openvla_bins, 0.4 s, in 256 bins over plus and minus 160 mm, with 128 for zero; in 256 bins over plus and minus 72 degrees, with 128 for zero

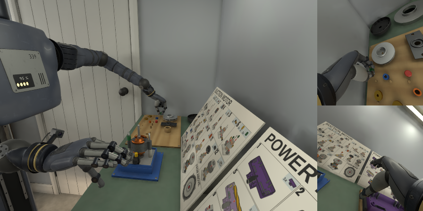R -107 151 369, 77 61 19, 63 -71 -32, 96, tips 15 -12 123, 21 106 124, 4 106 125, -13 107 122, -28 104 102. L 13 47 1063, 1 96 28, -96 8 -25, 4, tips 16 -38 124, 24 -57 126, 6 -58 125, -10 -40 63, -21 -39 57. Base. Camera 372, -1 -96 -28

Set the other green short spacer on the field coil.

128 128 128 128 128 128 255 128 128 128 128 128 128 128 128 128 128 128 128 128 128 128 122 116 62 128 153 135 0 128 128 128 128 128 128 128 128 128 128 127 124 128 127 125 128 128 128
